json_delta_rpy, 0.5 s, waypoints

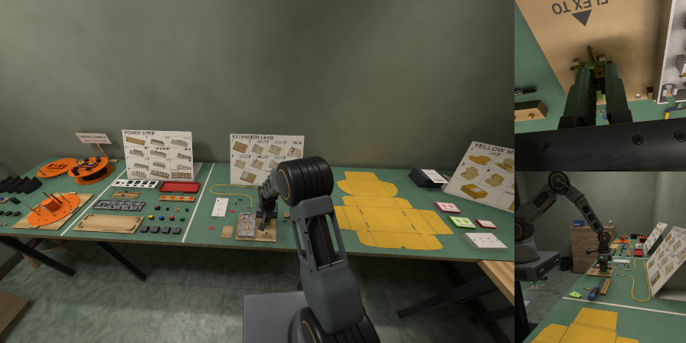R 489 91 32, -1 0 -100, 12 99 -1, 13. Base. Camera 24 162 745, 75 -4 -66, -6 -100 0

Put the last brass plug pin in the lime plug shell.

{"arm": {"position": {"x": 3.0, "y": -0.1, "z": 18.9}}}
